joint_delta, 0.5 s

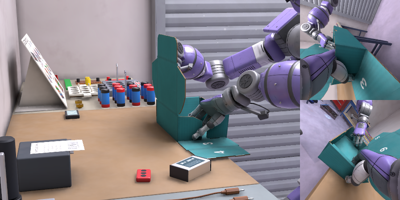R joints 85 37 -37 97 81 -82 -54, 557 -118 856, 26 1 -96, -1 100 1, 18, tips 14 31 123, 21 64 125, 4 63 125, -13 62 121. L joints 115 58 -97 121 49 -30 -21, 545 97 840, 69 1 -73, -2 100 -1, 0, tips 13 -33 125, 22 -44 123, 4 -47 122, -12 -49 121. Torso joints 311. Base. Camera 945 1240 1197, -22 -95 -21, -97 23 -1

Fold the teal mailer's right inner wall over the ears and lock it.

R485505520483533509466484t503520493i499488496m501492497r501497499 L487500495490489513497500t504474491i498507496m500502500r501501500 B500500500
